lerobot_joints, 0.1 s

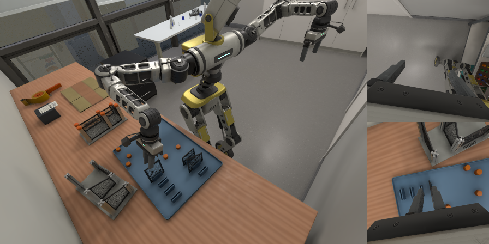R joints 66 115 -76 125 -107 80 96, 241 -539 965, 4 -34 -94, -99 -14 1, 22. L joints 39 103 -24 116 106 -99 21, 300 431 1069, 0 0 -100, 0 -100 0, 110. Torso joints 417. Base. Camera 676 -583 1551, -63 34 -70, 58 80 -13
{"right_j1.pos": 66.0, "right_j2.pos": 115.4, "right_j3.pos": -76.0, "right_j4.pos": 125.0, "right_j5.pos": -106.6, "right_j6.pos": 79.6, "right_j7.pos": 96.1, "right_grip.pos": 20, "left_j1.pos": 38.9, "left_j2.pos": 102.6, "left_j3.pos": -24.1, "left_j4.pos": 116.4, "left_j5.pos": 105.7, "left_j6.pos": -99.2, "left_j7.pos": 21.2, "left_grip.pos": 100, "t1.pos": 416.9, "forward.pos": 0.0, "left.pos": 0.0, "turn_left.pos": 0.0}

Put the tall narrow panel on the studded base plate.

{"right_j1.pos": 65.7, "right_j2.pos": 115.0, "right_j3.pos": -76.5, "right_j4.pos": 126.1, "right_j5.pos": -107.0, "right_j6.pos": 79.3, "right_j7.pos": 98.3, "right_grip.pos": 20, "left_j1.pos": 38.9, "left_j2.pos": 102.5, "left_j3.pos": -24.1, "left_j4.pos": 116.4, "left_j5.pos": 105.7, "left_j6.pos": -99.2, "left_j7.pos": 21.2, "left_grip.pos": 100, "t1.pos": 416.9, "forward.pos": 0.0, "left.pos": 0.0, "turn_left.pos": 0.0}
